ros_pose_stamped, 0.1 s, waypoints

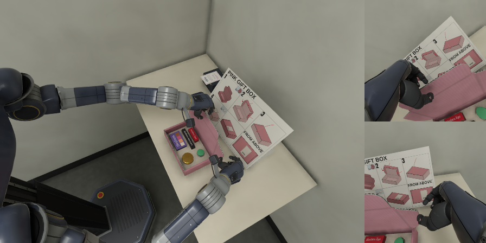R 651 -186 1053, 23 67 -71, 95 -32 0, 14, tips 15 27 124, 15 67 125, 6 44 74, -10 40 66, -21 39 60. L 654 0 1120, 20 1 -98, -98 1 -20, 13, tips 15 -27 125, 15 -67 126, 6 -43 74, -10 -40 66, -21 -39 60. Base. Camera 380 -356 1779, 22 48 -85, 90 -44 -1
right_pose: {position: {x: 0.6512, y: -0.1859, z: 1.0531}, orientation: {x: -0.749, y: -0.540, z: -0.313, w: 0.223}}
right_gripper: {position: 0.0138}
right_thumb: {thumb_x: 0.0149, thumb_y: 0.0267, thumb_z: 0.1245}
right_index: {index_x: 0.0154, index_y: 0.0673, index_z: 0.1250}
right_middle: {middle_x: 0.0065, middle_y: 0.0436, middle_z: 0.0742}
right_ring: {ring_x: -0.0097, ring_y: 0.0402, ring_z: 0.0660}
right_little: {little_x: -0.0211, little_y: 0.0388, little_z: 0.0597}
left_pose: {position: {x: 0.6539, y: -0.0002, z: 1.1201}, orientation: {x: -0.700, y: 0.707, z: -0.070, w: 0.075}}
left_gripper: {position: 0.0127}
left_thumb: {thumb_x: 0.0153, thumb_y: -0.0273, thumb_z: 0.1246}
left_index: {index_x: 0.0154, index_y: -0.0665, index_z: 0.1258}
left_middle: {middle_x: 0.0064, middle_y: -0.0435, middle_z: 0.0745}
left_ring: {ring_x: -0.0099, ring_y: -0.0404, ring_z: 0.0664}
left_little: {little_x: -0.0214, little_y: -0.0390, little_z: 0.0601}
base: {forward: 0.0000, left: 0.0000, turn_left: 0.000}

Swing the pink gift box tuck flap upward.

right_pose: {position: {x: 0.6509, y: -0.1857, z: 1.0532}, orientation: {x: -0.747, y: -0.543, z: -0.313, w: 0.222}}
right_gripper: {position: 0.0139}
right_thumb: {thumb_x: 0.0149, thumb_y: 0.0265, thumb_z: 0.1243}
right_index: {index_x: 0.0150, index_y: 0.0667, index_z: 0.1254}
right_middle: {middle_x: 0.0064, middle_y: 0.0435, middle_z: 0.0742}
right_ring: {ring_x: -0.0098, ring_y: 0.0402, ring_z: 0.0660}
right_little: {little_x: -0.0209, little_y: 0.0388, little_z: 0.0597}
left_pose: {position: {x: 0.6540, y: -0.0005, z: 1.1176}, orientation: {x: -0.701, y: 0.706, z: -0.077, w: 0.073}}
left_gripper: {position: 0.0128}
left_thumb: {thumb_x: 0.0154, thumb_y: -0.0273, thumb_z: 0.1247}
left_index: {index_x: 0.0155, index_y: -0.0667, index_z: 0.1249}
left_middle: {middle_x: 0.0063, middle_y: -0.0442, middle_z: 0.0740}
left_ring: {ring_x: -0.0098, ring_y: -0.0410, ring_z: 0.0660}
left_little: {little_x: -0.0210, little_y: -0.0393, little_z: 0.0598}
base: {forward: 0.0004, left: 0.0003, turn_left: 0.000}
